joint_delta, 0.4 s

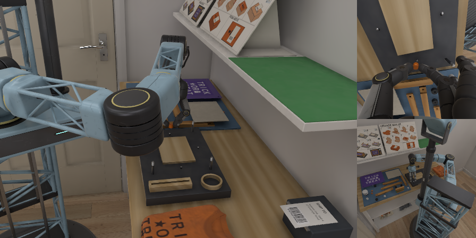R joints -18 87 98 121 -84 95 -90, 201 527 87, 0 0 -100, -65 -76 0, 11, tips 0 -20 176, 30 104 172, 0 14 178, -30 104 172. Torso joints 470. Base. Camera 1039 -95 621, -70 55 -45, 60 80 4

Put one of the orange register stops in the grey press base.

R501511481504480491500489t500505498i500500500m500493497r500500500 B500500500
